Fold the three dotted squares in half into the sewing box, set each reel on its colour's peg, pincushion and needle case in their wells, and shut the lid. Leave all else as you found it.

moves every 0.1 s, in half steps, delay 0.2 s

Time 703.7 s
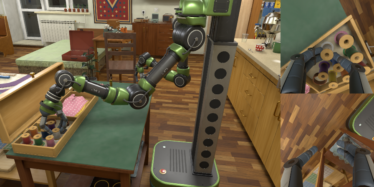C524 R499662672500600500557501418050t500466646i512532647m488533647e578633612 L408632445500600500424500435022t500521645i512480647m488483646e497608484

Lt500501500i500498500m500498500
Lt500503500i500497500m500497500
Lt500504500i500497499m500496500
Lt500504500i500496500m500496500
Lt500502500i500497500m500495500
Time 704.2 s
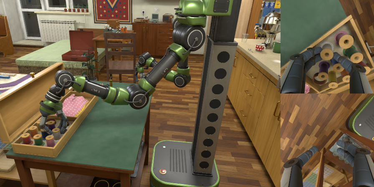C524 R499662672500600500557501418050t500466646i512532647m488533647e578633612 L408632445500600500424500435027t500523645i512477647m488481646e497608484

Lt500501500m500496500
Lt500501500
hold
Lm500499500
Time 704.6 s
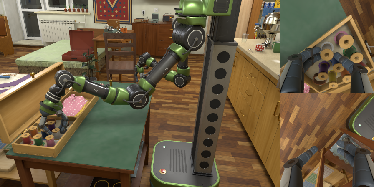C524 R499662672500600500557501418050t500466646i512532647m488533647e578633612 L408632445500600500424500435034t500526645i512474647m488475646e497608484

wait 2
L504484501
L504470501
L504458501
L503456504
L506464511500502500500
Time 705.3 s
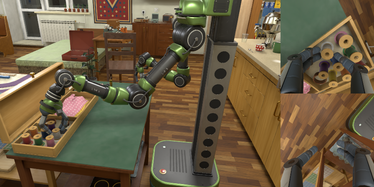C524 R499662672500600500557501418050t500466646i512532647m488533647e578633612 L408629445500600500424500435035t500527645i512474647m488474646e496607484

L505472524500504500500t500501500m500499500
L509478541500508500500
L512482559500510500500
L514482579500514500500
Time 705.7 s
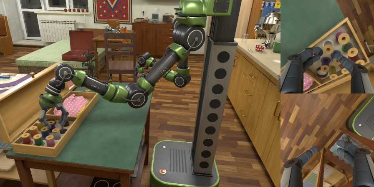C524 R499662672500600500557501418050t500466646i512532647m488533647e578633612 L409624447500600500423500436036t500527645i512474647m488474646e495607484

L517484597500516498500t500501500i500499499m500499500
L518486611500518498500i500499499
L520488620500520500500i500498500
L523490628500522500500
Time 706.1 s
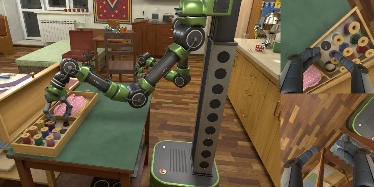C524 R499662672500600500557501418050t500466646i512532647m488533647e578633612 L411621461500600500418500442037t500528645i512474646m488473646e497610491

L523490630502524500500
L521492632502524500500
L521492630502524500500t500501500m500499500
L518494625500522500500
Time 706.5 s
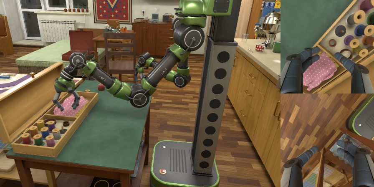C524 R499662672500600500557501418050t500466646i512532647m488533647e578633612 L414620479500600499412499452039t500528645i512472647m488473646e500613498

L518494619500522498500
L515498613502522498500
L513500611502522500500
L509502614502522500500
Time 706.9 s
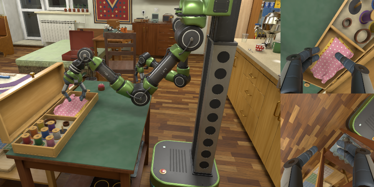C524 R499662672500600500557501418050t500466646i512533647m488533647e578633612 L417619501500600499407499464040t500529645i512472647m488472646e502615507

L503504619500524500500
L498504623500526500500
L496506626500526500500
L494508626502526500500
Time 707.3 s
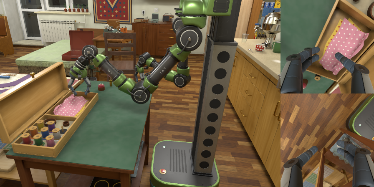C524 R499662672500600500557501418050t500466646i512532647m488533647e578633612 L418619523500600499402500479040t500529645i512472647m488472646e503615517

L494510624502526500500
L491512616502524500500
L490512608502522502500
L492514596502520502500
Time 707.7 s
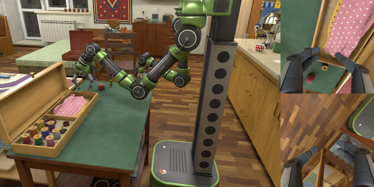C524 R499663672500600500557500418050t500466646i512532647m488533647e578633612 L417621542501600499400501492040t500529645i512472647m488472646e502614523

L493512586502518502500
L495514567
L497516551500508500500
L498518534
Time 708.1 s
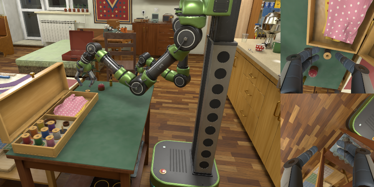C524 R499663672500600500557500418050t500466646i512532647m488533647e578633612 L415624561500600500400500505040t500529645i512472647m488472646e501611531

L501520522
L502526514
L503530510
L503532504
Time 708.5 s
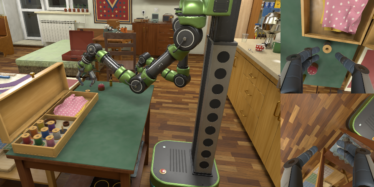C524 R499663672500600500557500418050t500466646i512532647m488533647e578633612 L414627567500600500400500508040t500529645i512472647m488472646e502610533

L502534502
L502534500
L502536500
L502530498
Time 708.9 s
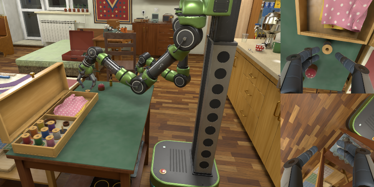C524 R499663672500600500557500418050t500466646i512532647m488533647e578633612 L415632568500600500400500508040t500529645i512472647m488472646e503611533

L502526498
hold
hold
hold
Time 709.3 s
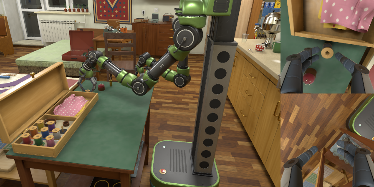C524 R499663672500600500557500418050t500466646i512532647m488533647e578633612 L415638568500600500400500508040t500529645i512472647m488472646e505613532

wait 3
L500500498
hold
hold
L502498498
hold
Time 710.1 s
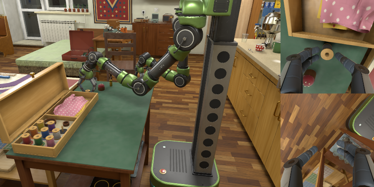C524 R499663672500600500557500418050t500466646i512532647m488533647e578633612 L414639568500600500400500508040t500529645i512472647m488472646e505613532

hold
Lt500496500i500505500m500505500
hold
Lt500496500i500505500
Lt500496500i500505500m500505500
Lt500496500i500505500m500505500
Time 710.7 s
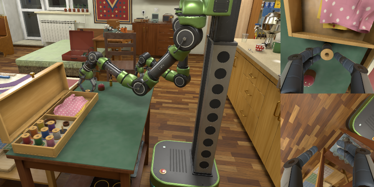C524 R499663672500600500557500418050t500466646i512532647m488533647e578633612 L414639568500600500400500508032t500526645i512477647m488476646e505613532

Lt500496500i500505500
Lt500501500i500501500m500505500
Lm500504500
Lm500504500
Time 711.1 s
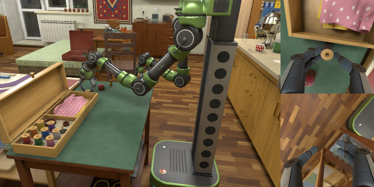C524 R499663672500600500557500418050t500466646i512532647m488533647e578633612 L415639568500600500400500508026t500523645i512479647m488481646e505613532

Lm500505500
Li500502500m500501500
Lt500496499i500504499m500502499
Lt500495499i500505499
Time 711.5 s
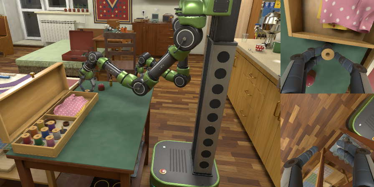C524 R499663672500600500557500418050t500466646i512532647m488533647e578633612 L415639568500600500400500508026t500525645i512479647m488485647e505613532

Lm500502499
Lt500495499i500505498m500503499
Lt500494499i500506498m500504499
Lt500493498i500507498
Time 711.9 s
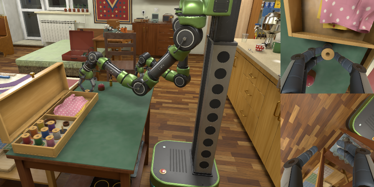C524 R499663672500600500557500418050t500466646i512532647m488533647e578633612 L414639568500600500400500508023t500523645i512481647m488485646e505613532

Lm500504499
Lt500493498i500508498
Lt500493498
L502496498i500509497m500504498
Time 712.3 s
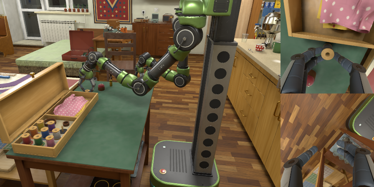C524 R499663672500600500557500418050t500466646i512532647m488533647e578633612 L415639568500600500400500508022t500522645i512481647m488486646e505613532

L502486498t500492498
L502470498
L502454498m500504499
L504446497i500509497
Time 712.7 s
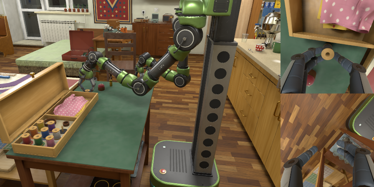C524 R499663672500600500557500418050t500466646i512533647m488533647e578633612 L415637568500600500400500508021t500522645i512481647m488487645e505613532

L503444496
L503448494t500491497
L506454483500498500500i500510497m500505498
L506462471500496500500
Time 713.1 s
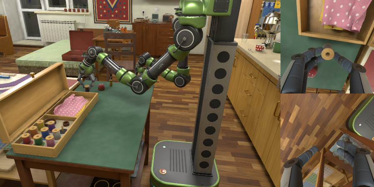C524 R499663672500600500557500418050t500466646i512532647m488533647e578633612 L415628567500600500400500508021t500522645i512481647m488487646e502611533

L509466448500492500500
L511468428500488500500t500491497
L514470403500482500500
L516472387500478500500
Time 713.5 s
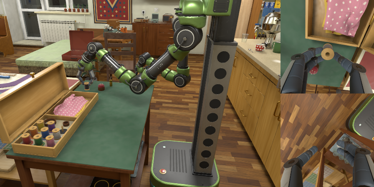C524 R499663672500600500557500418050t500466646i512532647m488533647e578633612 L416622560500600500400500504021t500522645i512481647m488487646e502611530

L516476373500476498500
L513478367500474498500
L510480362500474500500
L508484362498474500500
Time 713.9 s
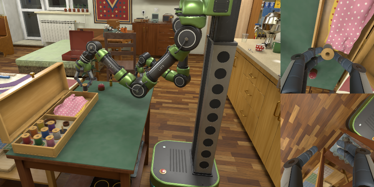C524 R499663672500600500557500418050t500466646i512532647m488533647e578633612 L418618540500600500400500491021t500522645i512481647m488487646e502614522

L505486368498474500500
L500490375498476498500
L495494382500476500500
L491498386500476500500
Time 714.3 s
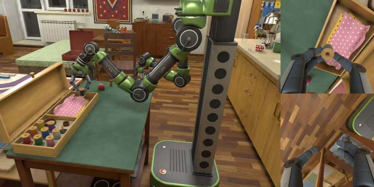C524 R499662672500600500557500418050t500466646i512532647m488533647e578633612 L419616520500600500403500477021t500522645i512481647m488487646e502615516

L491500386500476500500
L489502382498476500500
L488502380498476500500
L488504380498474500500
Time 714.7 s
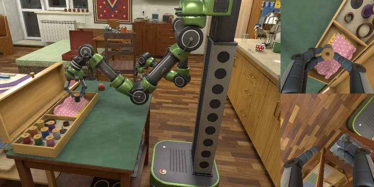C524 R499662672500600500557500418050t500466646i512532647m488533647e578633612 L417616501500600500407500464021t500522645i512481647m488487646e501614507

L489504384500476500500
L490506390500476500500
L489504401500480500500
L490504410498482500500
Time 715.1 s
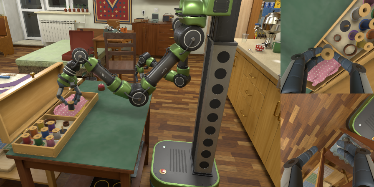C524 R499662672500600500557500418050t500466646i512532647m488533647e578633612 L415617478501600500414501449021t500522645i512481647m488487646e498612497

L492506424498488500500i500511496
L494508438498490502500
L492510455
L492514467
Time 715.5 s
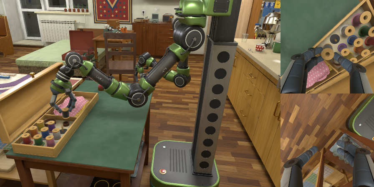C524 R499662672500600500557501418050t500466646i512532647m488533647e578633612 L413618465501600500418501442021t500522645i512481647m488487646e497610491

L489516477
L490520485
L493520491
L497518496
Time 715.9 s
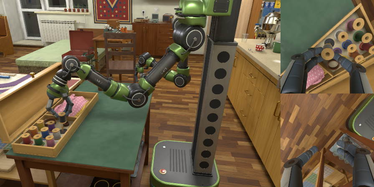C524 R499662672500600500557501418050t500466646i512532647m488533647e578633612 L411621460500600500419500441021t500522645i512481647m488487646e497609490

L500512498
hold
hold
hold
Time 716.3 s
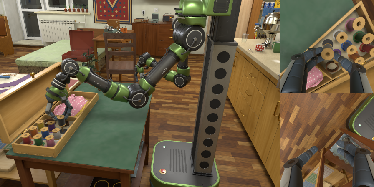C524 R499662672500600500557501418050t500466646i512532647m488533647e578633612 L410624459500600500419500441021t500522645i512481647m488487646e497610489

hold
L502498502
L503498504
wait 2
L502498502
hold
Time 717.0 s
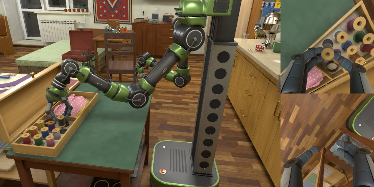C524 R499662672500600500557501418050t500466646i512532647m488533647e578633612 L410624459500600500419500441021t500522645i512481647m488487646e497610490

hold
L502502502
L502508500
L502514500
L502518500m500504499
L502520500
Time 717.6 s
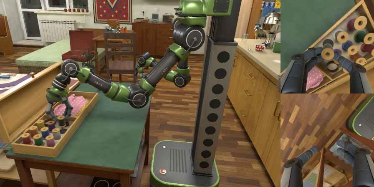C524 R499662672500600500557501418050t500466646i512533647m488533647e578633612 L410625460500600500419500441021t500522645i512481647m488487646e498610490

L502522500
L502522500
L502522500
L502518500
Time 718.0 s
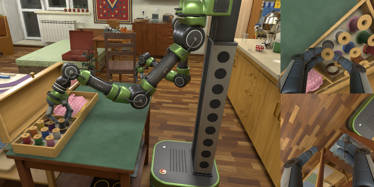C524 R499662672500600500557501418050t500466646i512532647m488533647e578633612 L410628459500600500419500441021t500522645i512481647m488487646e499611490

L502514500
hold
hold
hold
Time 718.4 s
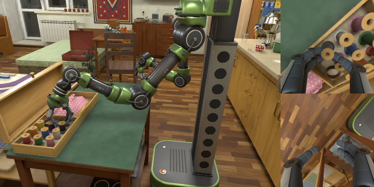C524 R499662672500600500557501418050t500466646i512532647m488533647e578633612 L410632459500600500419500441021t500522645i512481647m488487646e500612490

hold
Lt500496499i500506498m500502499
Lt500501500i500501500m500501500
Lt500501500i500499500m500498500
Lt500502500i500497500m500497500
Lt500503500i500496500m500495500
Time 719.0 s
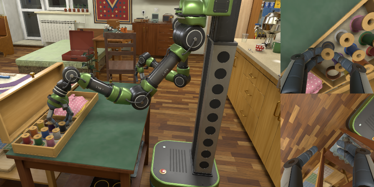C524 R499662672500600500557501418050t500466646i512532647m488533647e578633612 L410632459500600500419500441023t500523645i512480647m488487646e500612490

Lt500505500i500494500m500490500
Li500496500m500490501
Lt500501501
hold
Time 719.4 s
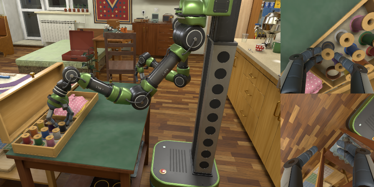C524 R499662672500600500557501418050t500466646i512532647m488533647e578633612 L410632459500600500419500441032t500527645i512475647m488480646e500612490

hold
L502486502t500499500
L502472502
L502460502
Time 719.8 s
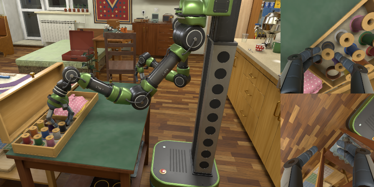C524 R499662672500600500557501418050t500466646i512532647m488533647e578633612 L410632459500600500419500441036t500527646i512474647m488475647e500612490

L504458503t500501500i500499500m500499500
L507464509500502500500
L511472519500504500500t500502500i500498500m500497500
L513480537500508500500m500498500
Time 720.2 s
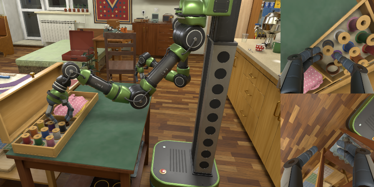C524 R499662672500600500557501418050t500466646i512532647m488533647e578633612 L411625460500600500419500441037t500528646i512474647m488474647e498611490

L517482554500510500500t500503500i500496500m500496500
L521486572500514500500t500503500
L527486585500516500500t500503500i500497500m500497500
L529488599500520500500t500504500i500496500m500496500
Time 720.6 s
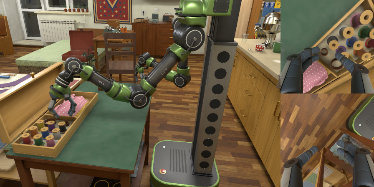C524 R499662672500600500557501418050t500466646i512532647m488533647e578633612 L412623466500600500417499445042t500530646i512471647m488471647e499612492

L533488611502520498500
L534488619502522498500t500505500i500495500m500495500
L534490625502524498500
L533492629500526500500t500505500i500495500m500495500
